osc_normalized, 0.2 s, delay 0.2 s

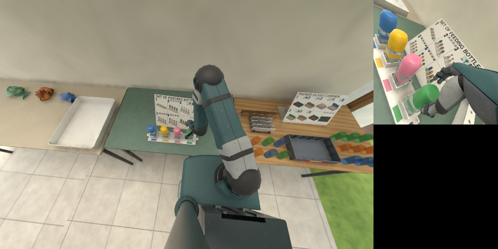R 417 189 173, -1 1 -100, 91 42 -1, 69, tips 15 5 124, 24 89 125, 6 89 125. Base. Camera 5 179 1041, 46 4 -88, 9 -100 0

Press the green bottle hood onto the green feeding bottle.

[0.053, 0.025, 0.287, -0.005, 0.001, 0.014, -0.93, 0.000, 0.000, 0.000, 0.000, 0.014, 0.001, 0.000, 0.000, 0.000, 0.000, 0.000, 0.000]
